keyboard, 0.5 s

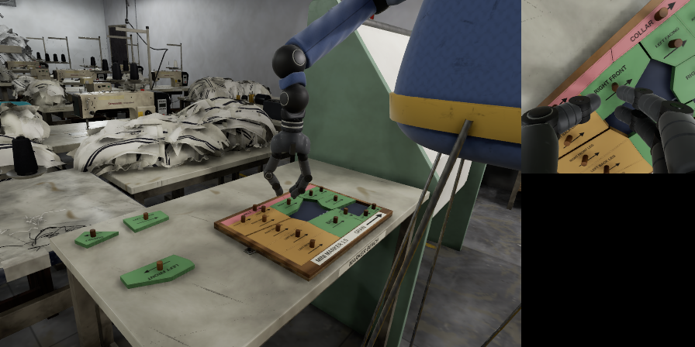R 95 356 879, 0 100 2, 100 0 5, 19, tips 0 -21 177, 15 20 178, -15 20 178. Base. Camera 427, 2 33 94, 100 -5 0

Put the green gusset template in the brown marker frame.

> a98 r9 s43 q1
